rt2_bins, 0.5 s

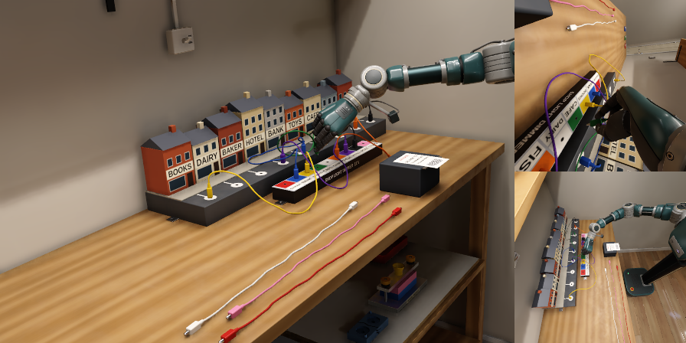R 704 -94 95, 66 10 -75, -16 99 -1, 0, tips 7 35 124, 16 54 126, 7 46 63, -10 43 56, -22 42 51. Base. Camera -160 1148 550, 62 -71 -32, -77 -64 -8

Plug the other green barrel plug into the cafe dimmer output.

0 129 126 120 120 117 136 255 128 128 128 128 128 128 128 128 128 128 128 128 128 128 128 128 128 128
